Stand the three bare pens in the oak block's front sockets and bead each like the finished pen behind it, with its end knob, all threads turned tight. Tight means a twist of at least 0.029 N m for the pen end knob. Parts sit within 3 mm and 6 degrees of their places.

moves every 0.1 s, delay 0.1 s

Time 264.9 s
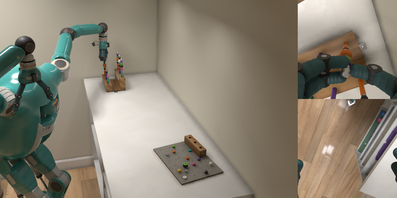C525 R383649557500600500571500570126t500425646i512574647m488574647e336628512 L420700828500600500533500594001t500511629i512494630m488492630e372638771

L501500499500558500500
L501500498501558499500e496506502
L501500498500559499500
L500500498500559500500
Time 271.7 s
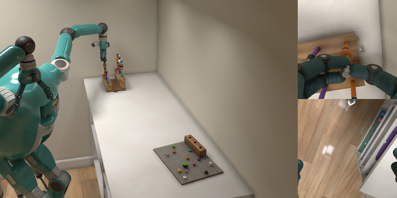C525 R383649557500600500571500570126t500425646i512574647m488574647e336628512 L419700828500600500512500599002t500511629i512493630m488491630e372638771

L502500499500558500500e497508503
L501500498500558500500
L501501498500558500500
L500501498500558500500
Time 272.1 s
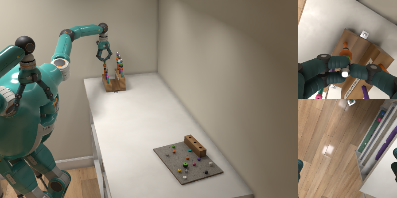C525 R383649557500600500571500570126t500425646i512574647m488574647e336627512 L420700828500600500584500555001t500511629i512493630m488491630e371641772

L500500498500558499500e496508502
L499500498500558499500
L499500499500559500500
L499500499500559500500e497505501
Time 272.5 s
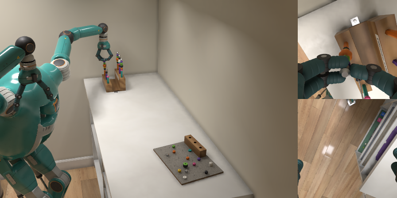C525 R383649557500600500571500570126t500425646i512574647m488574647e336628512 L420700827500600500595500470001t500511629i512494630m488491630e369643773

L499501498500559500500
L498500499500558499500
L497500499500558499500e495506501
L497501500500559500500
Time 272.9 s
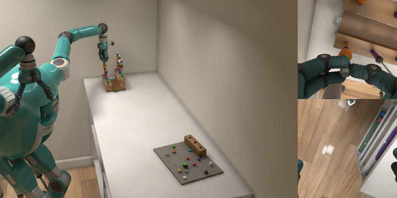C525 R383649557500600500571500570126t500425646i512574647m488574647e336627512 L420700826500600500538500407001t500511629i512494630m488491630e368645773

L498500500500554500500
L499500500500534500500
L500501500500512500500
hold
